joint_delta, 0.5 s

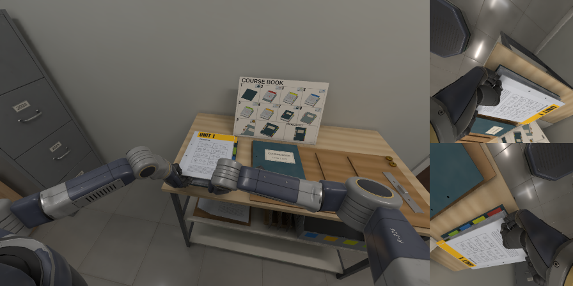R joints 7 71 -91 89 43 -74 -115, 533 76 69, 87 33 -37, -34 -13 -93, 0, tips 23 69 103, 22 78 126, 3 76 127, -13 78 122, -28 80 110. L joints 67 69 -96 108 57 -59 -154, 531 217 70, 88 -33 -35, 35 -6 93, 0, tips 23 -69 102, 22 -77 127, 4 -77 127, -12 -80 122, -28 -80 110. Torso joints 526. Base. Camera 117 17 595, 73 14 -66, 19 -98 0

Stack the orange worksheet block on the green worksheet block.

R503495488517462502528500t504517476i499486498m501485496r500494499l500500500 L516487490515467520508500t503483478i499515498m500516496r500510499l500500500 B500500500
